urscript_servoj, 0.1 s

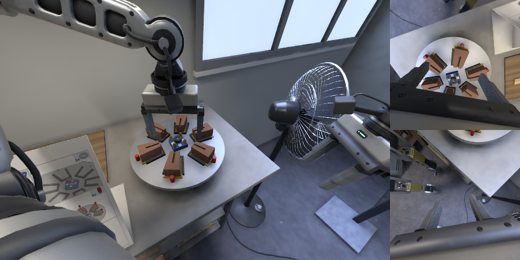R joints 116 42 -114 105 -56 69 121, 408 -114 1077, -12 32 -94, 93 36 0, 60. L joints -30 133 39 126 -59 70 -98, 340 217 1103, 0 0 -100, -44 90 0, 110. Torso joints 470. Base. Head 28 41. Camera 115 40 1352, 67 36 -65, 47 -88 0
servoj([2.0221, 0.7378, -1.9881, 1.8315, -0.9765, 1.1974, 2.1166]) # right
rq_move(115) # right
servoj([-0.5246, 2.3152, 0.6773, 2.1957, -1.0379, 1.2277, -1.7148]) # left
rq_move(0) # left
set_torso([0.470])
set_base([0.000, 0.000, 0.0000])
set_head([0.4904, 0.7081])

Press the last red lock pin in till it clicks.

halt
